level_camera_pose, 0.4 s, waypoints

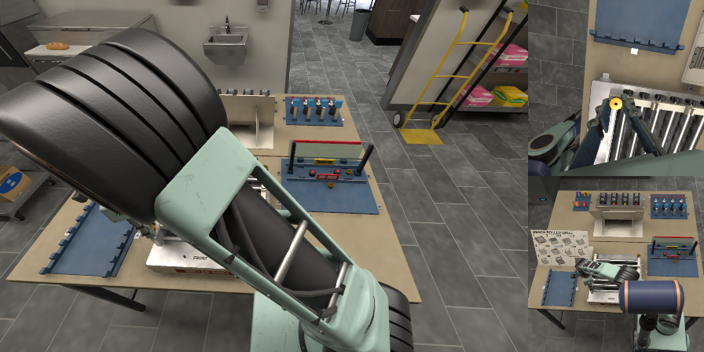R -330 554 278, -1 100 0, -36 0 93, 25. Base. Head 3 50. Camera 716, 0 76 65, 100 0 0
R418639319499600500464500593025 B500500500 E500500

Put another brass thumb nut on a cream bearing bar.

R418640319500600500484500599040
